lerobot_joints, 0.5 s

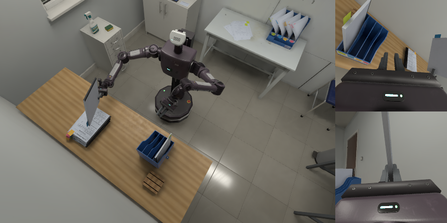R joints 69 59 -83 65 45 27 -88, 731 -367 1102, 74 47 49, 48 -87 11, 9. L joints 118 47 -85 95 -64 -7 -17, 654 138 1152, 78 -30 -55, 8 -83 56, 18. Torso joints 593. Base. Camera 1116 398 2256, -41 -18 -89, -46 89 3
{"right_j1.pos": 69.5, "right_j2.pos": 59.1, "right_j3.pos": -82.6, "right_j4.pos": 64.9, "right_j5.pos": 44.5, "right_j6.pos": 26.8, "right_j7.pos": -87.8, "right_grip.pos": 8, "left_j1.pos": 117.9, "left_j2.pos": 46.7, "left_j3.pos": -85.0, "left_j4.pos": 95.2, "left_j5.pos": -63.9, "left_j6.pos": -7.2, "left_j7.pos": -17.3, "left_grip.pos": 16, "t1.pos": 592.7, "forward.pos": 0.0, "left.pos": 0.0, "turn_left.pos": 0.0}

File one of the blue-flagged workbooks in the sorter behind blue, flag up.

{"right_j1.pos": 62.6, "right_j2.pos": 56.4, "right_j3.pos": -73.6, "right_j4.pos": 74.3, "right_j5.pos": 44.4, "right_j6.pos": 33.3, "right_j7.pos": -47.4, "right_grip.pos": 0, "left_j1.pos": 112.8, "left_j2.pos": 59.8, "left_j3.pos": -72.6, "left_j4.pos": 112.6, "left_j5.pos": -51.6, "left_j6.pos": -4.1, "left_j7.pos": 0.2, "left_grip.pos": 16, "t1.pos": 593.0, "forward.pos": 0.0, "left.pos": 0.1, "turn_left.pos": 0.0}
